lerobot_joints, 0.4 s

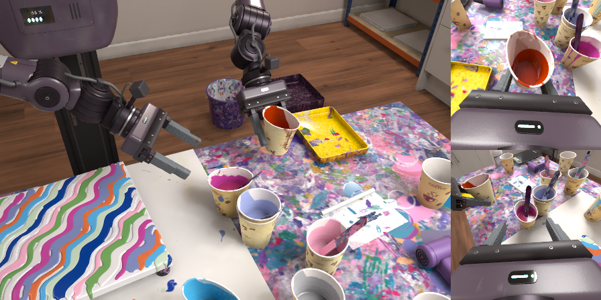R joints 94 16 -111 100 -13 -20 -77, 514 188 136, 43 74 -53, 87 -50 0, 85. L joints 103 110 -126 128 -21 -27 -93, 462 407 84, 76 4 -65, 3 -100 -2, 55. Torso joints 619. Camera 1119 34 669, -72 27 -64, 35 94 0
{"right_j1.pos": 93.5, "right_j2.pos": 16.2, "right_j3.pos": -111.5, "right_j4.pos": 99.9, "right_j5.pos": -13.0, "right_j6.pos": -19.6, "right_j7.pos": -77.4, "right_grip.pos": 77, "left_j1.pos": 103.1, "left_j2.pos": 109.8, "left_j3.pos": -126.1, "left_j4.pos": 128.0, "left_j5.pos": -20.6, "left_j6.pos": -26.5, "left_j7.pos": -93.1, "left_grip.pos": 50, "t1.pos": 618.7}

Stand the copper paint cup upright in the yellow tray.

{"right_j1.pos": 95.2, "right_j2.pos": 16.8, "right_j3.pos": -111.9, "right_j4.pos": 101.3, "right_j5.pos": -13.3, "right_j6.pos": -19.3, "right_j7.pos": -76.0, "right_grip.pos": 77, "left_j1.pos": 97.6, "left_j2.pos": 112.9, "left_j3.pos": -124.3, "left_j4.pos": 127.1, "left_j5.pos": -14.5, "left_j6.pos": -36.2, "left_j7.pos": -86.5, "left_grip.pos": 46, "t1.pos": 620.2}
